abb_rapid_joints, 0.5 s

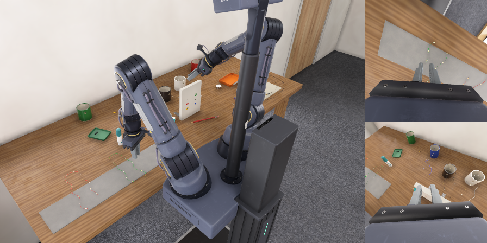R joints -10 7 -34 113 43 38 87, 480 -278 259, 58 41 -71, 58 -82 0, 23. L joints -18 27 -16 125 -24 33 47, 357 185 94, -1 0 -100, -37 93 0, 16. Torso joints 591. Base. Camera -469 715 1011, 56 -56 -61, -70 -72 1
T_ROB_R: MoveAbsJ [-10.2,7.4,-33.7,112.9,42.9,37.6,86.6], vmax, fine, tool0;
T_ROB_R: g_MoveTo 23.0;
T_ROB_L: MoveAbsJ [-18.3,27.1,-15.5,125.3,-24.1,32.7,47.1], vmax, fine, tool0;
T_ROB_L: g_MoveTo 15.7;
Set_torso [591.1];
Set_base [0.0,0.0,0.0];

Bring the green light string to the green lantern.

T_ROB_R: MoveAbsJ [-10.2,7.3,-33.7,112.9,42.9,37.6,86.7], vmax, fine, tool0;
T_ROB_L: MoveAbsJ [-16.4,33.4,-16.6,126.1,-26.1,25.2,46.6], vmax, fine, tool0;
